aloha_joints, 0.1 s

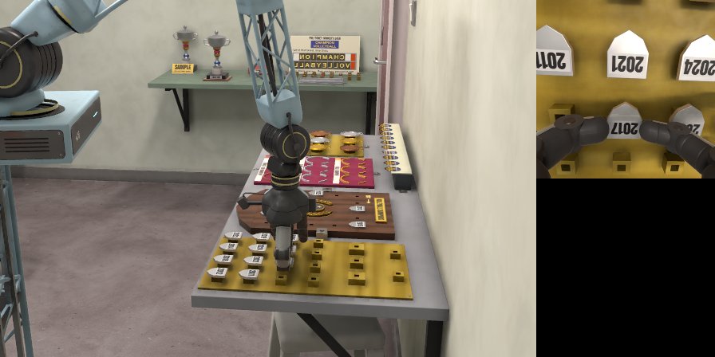R joints 14 51 10 119 -30 11 -57, 596 -38 21, 1 4 -100, 19 98 4, 29, tips 0 -29 158, 30 115 165, 0 24 160, -30 115 165. Torso joints 588. Base. Camera 469 -1408 651, 6 95 -30, 100 -7 0
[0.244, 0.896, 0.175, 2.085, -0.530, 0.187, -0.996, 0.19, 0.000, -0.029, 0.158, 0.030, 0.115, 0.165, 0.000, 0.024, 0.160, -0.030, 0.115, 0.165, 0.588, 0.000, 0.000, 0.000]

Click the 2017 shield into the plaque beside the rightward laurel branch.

[0.249, 0.887, 0.181, 2.089, -0.529, 0.195, -0.998, 0.09, 0.000, -0.026, 0.157, 0.030, 0.113, 0.166, 0.000, 0.020, 0.158, -0.030, 0.111, 0.167, 0.588, 0.000, 0.000, 0.000]
